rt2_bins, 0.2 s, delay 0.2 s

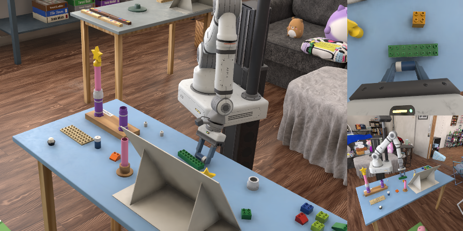R 278 362 17, 35 9 -93, 24 -97 -1, 49. Camera 1112 1711 1035, -40 -79 -47, -90 44 5

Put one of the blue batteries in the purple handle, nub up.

0 123 129 129 128 128 89 147
